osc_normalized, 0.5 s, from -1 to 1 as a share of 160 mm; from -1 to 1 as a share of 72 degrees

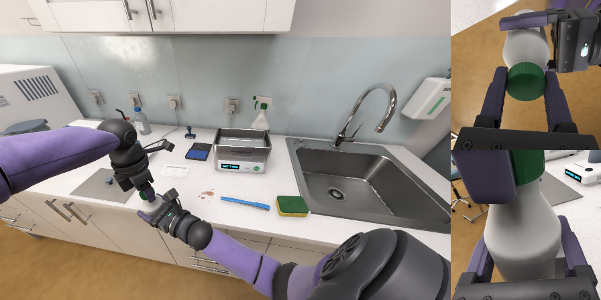R 436 -20 101, 89 45 0, 45 -89 0, 53. L 423 -26 170, 0 0 -100, -97 -23 0, 34. Camera 101 -51 500, 65 -46 -60, -58 -82 0

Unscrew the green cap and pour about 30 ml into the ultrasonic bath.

[0.000, 0.000, 0.000, 0.000, 0.000, 0.000, -0.39, -0.008, 0.015, 0.158, -0.017, -0.024, -0.144, 0.21]
